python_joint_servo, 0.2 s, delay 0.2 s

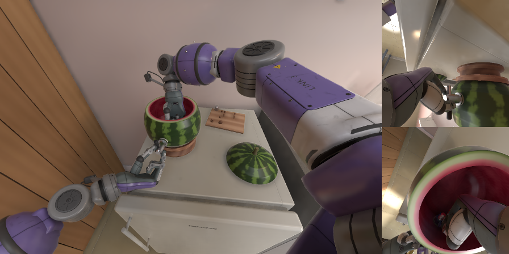R joints 125 33 -112 57 130 -103 68, 497 -177 132, -74 58 -34, 12 -38 -92, 0, tips 21 44 80, 18 45 124, 6 44 74, -10 40 66. L joints 76 37 -77 109 123 -20 148, 445 -115 111, 41 -84 34, 46 52 72, 9, tips 23 -28 125, 16 -59 125, 7 -45 62, -10 -43 56. Torso joints 413. Base. Head -33 41. Camera 163 -47 452, 63 -41 -66, -55 -84 0
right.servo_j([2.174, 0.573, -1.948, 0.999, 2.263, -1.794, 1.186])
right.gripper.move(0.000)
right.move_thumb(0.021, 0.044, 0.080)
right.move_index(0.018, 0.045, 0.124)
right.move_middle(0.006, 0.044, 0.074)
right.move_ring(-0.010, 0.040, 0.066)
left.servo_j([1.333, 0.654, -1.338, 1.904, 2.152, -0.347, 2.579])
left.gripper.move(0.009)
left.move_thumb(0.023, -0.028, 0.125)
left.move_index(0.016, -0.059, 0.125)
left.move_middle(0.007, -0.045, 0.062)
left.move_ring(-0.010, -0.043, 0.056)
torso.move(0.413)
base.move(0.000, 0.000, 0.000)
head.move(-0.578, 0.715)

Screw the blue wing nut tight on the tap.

right.servo_j([2.174, 0.573, -1.948, 1.003, 2.264, -1.792, 1.189])
right.move_index(0.018, 0.044, 0.123)
left.servo_j([1.321, 0.653, -1.329, 1.904, 2.168, -0.344, 2.588])
left.gripper.move(0.000)
left.move_thumb(0.023, -0.046, 0.120)
left.move_index(0.017, -0.049, 0.122)
